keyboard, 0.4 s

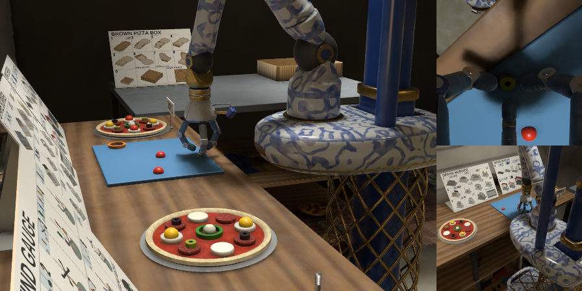R -52 433 1465, 0 100 0, -76 0 -65, 30, tips 0 -23 133, 20 12 133, -20 11 133. Base. Camera 459, 0 27 96, 100 1 0

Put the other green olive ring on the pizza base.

> f12 x1
